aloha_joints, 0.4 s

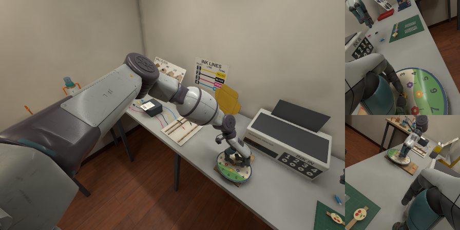R joints 95 65 -102 63 136 -75 -92, 654 -558 137, -11 4 -99, 18 98 2, 27, tips 22 25 153, 22 90 155, 9 54 93. L joints 103 15 -125 81 -40 30 121, 631 -121 41, -13 0 -99, 3 100 0, 2, tips 24 -41 133, 27 -74 135, 9 -54 93. Torso joints 533. Base. Camera 151 33 718, 69 29 -66, 39 -92 0
[1.800, 0.263, -2.185, 1.422, -0.706, 0.530, 2.112, 0.02, 0.024, -0.041, 0.133, 0.027, -0.074, 0.135, 0.009, -0.054, 0.093, 1.662, 1.130, -1.772, 1.096, 2.369, -1.314, -1.614, 0.23, 0.022, 0.025, 0.153, 0.022, 0.090, 0.155, 0.009, 0.054, 0.093, 0.533, 0.000, 0.000, 0.000]

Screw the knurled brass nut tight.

[1.758, 0.246, -2.124, 1.348, -0.707, 0.689, 1.956, 0.01, 0.024, -0.040, 0.133, 0.027, -0.067, 0.135, 0.009, -0.054, 0.092, 1.662, 1.129, -1.772, 1.095, 2.369, -1.314, -1.614, 0.23, 0.022, 0.025, 0.153, 0.022, 0.090, 0.155, 0.009, 0.054, 0.093, 0.533, 0.000, 0.000, 0.000]
